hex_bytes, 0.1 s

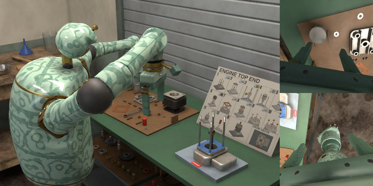R 32 487 1092, 0 100 0, -42 0 -91, 110. L -47 730 2023, 1 100 -2, 26 -2 -97, 72. Base. Camera 833, -1 38 93, 100 3 0

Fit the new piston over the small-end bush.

8008008008008008000007FF7C08317FD801798592800800800
